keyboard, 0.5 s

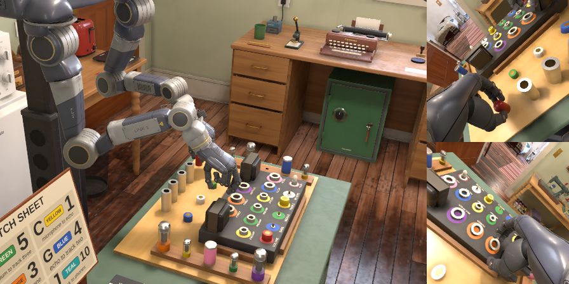R 65 791 1254, 0 100 0, 97 0 -24, 39, tips 15 20 124, 24 73 126, 6 74 125, -10 40 66, -22 40 59. L 3 844 1512, 0 100 0, -88 0 48, 18, tips 15 -28 124, 24 -60 125, 6 -61 125, -10 -40 66, -22 -39 59. Base. Camera 1754, 3 46 89, 100 -6 0

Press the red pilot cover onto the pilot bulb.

R> a80 f50 s11 x1 L> d64 r76 s25 x16 thumb 0 -2 -1 index 0 2 -1 middle 0 2 -1 ring 0 0 -5 little 1 -1 -3
